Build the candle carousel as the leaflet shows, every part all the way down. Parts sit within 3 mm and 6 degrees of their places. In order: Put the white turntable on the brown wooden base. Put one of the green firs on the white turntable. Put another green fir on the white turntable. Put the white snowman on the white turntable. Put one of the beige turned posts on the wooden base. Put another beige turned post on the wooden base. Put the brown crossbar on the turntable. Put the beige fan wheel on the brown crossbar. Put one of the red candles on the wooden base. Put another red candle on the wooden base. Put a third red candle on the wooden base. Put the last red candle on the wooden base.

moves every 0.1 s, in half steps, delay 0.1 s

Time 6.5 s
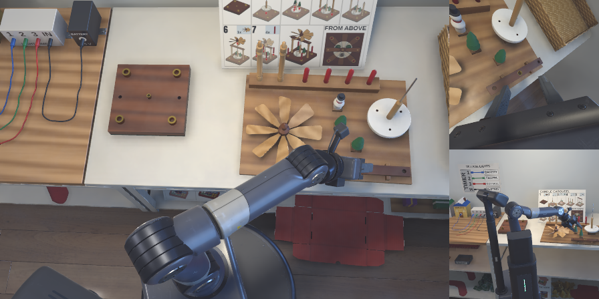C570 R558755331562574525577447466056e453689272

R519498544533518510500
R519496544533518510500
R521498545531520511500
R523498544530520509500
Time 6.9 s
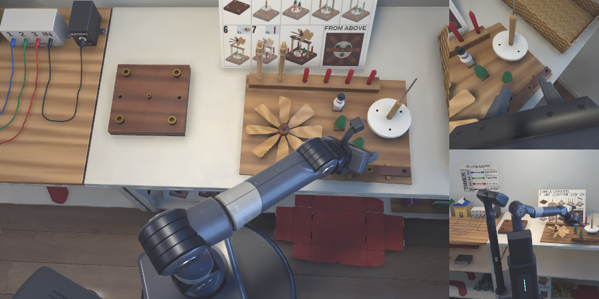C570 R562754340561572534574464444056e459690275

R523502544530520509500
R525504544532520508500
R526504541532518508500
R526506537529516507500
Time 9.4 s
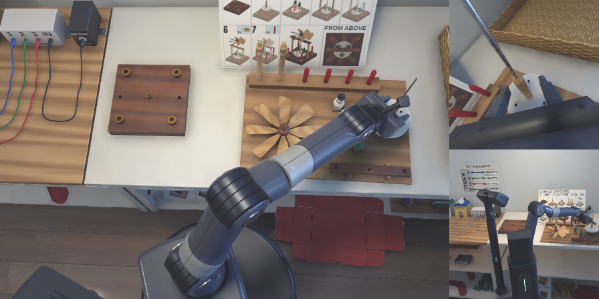C570 R588762371563563545559499419056e487699297

hold
hold
R498498501500500500460
R500500500500500500460
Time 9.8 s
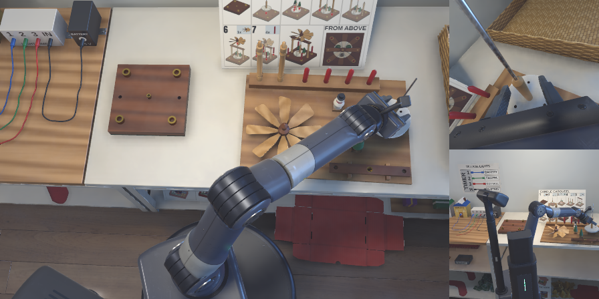C570 R589762371564562546559499419056e488699297

R500500500500500500460
R500500500500500500467
hold
hold
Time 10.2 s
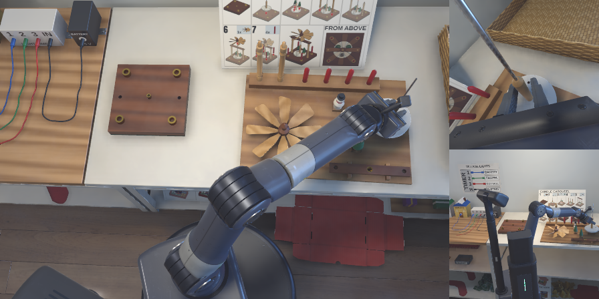C570 R589762372564562546559499419023e488699297

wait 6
R497498499
hold
hold
hold
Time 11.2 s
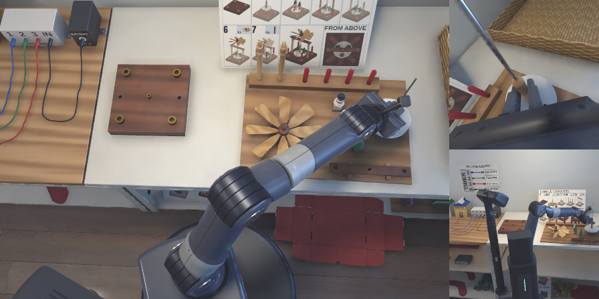C570 R589762371564562546559499419015e488699297

R499492498
R499484498
R500474500
R498468501
R498460501
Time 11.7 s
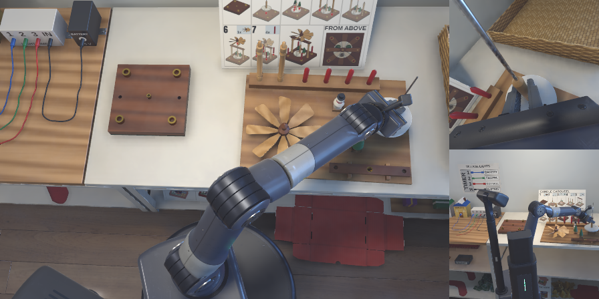C570 R589759371563562545559499419015e487699297

R496456500
R481452501
R461454506
R435456510
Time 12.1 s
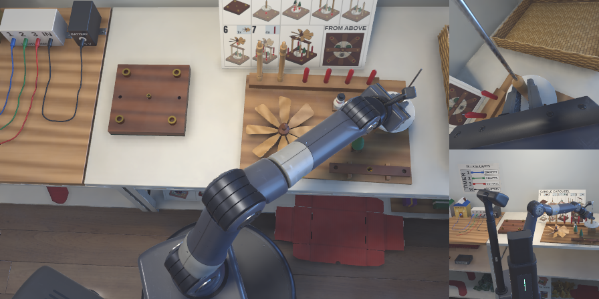C570 R587750372563562546559499419015e484697295

R412464513
R395470514
R391476515
R391480515
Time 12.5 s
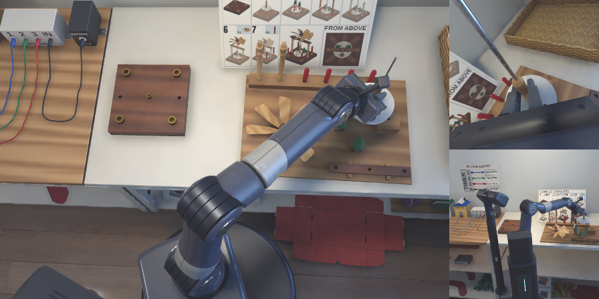C570 R569743374564562545559499419015e473693290

R391484515
R390484516
R390486516500498500500
R391488515
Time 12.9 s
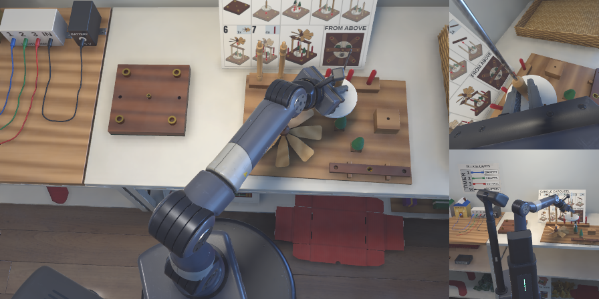C570 R546739377564562546558499419015e461690282

R392488517
R392488517
R392490517
R390492518499498503500
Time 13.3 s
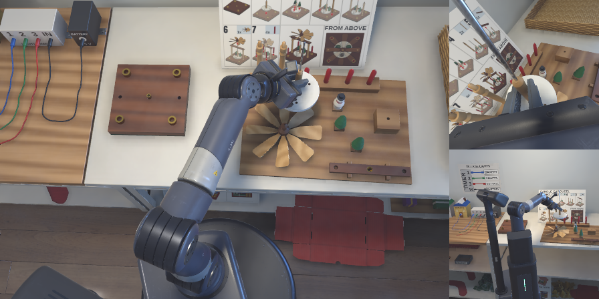C570 R522736380564562546559499419015e456689276

R391496520
R391500520500498500500
R390502518
R392508517
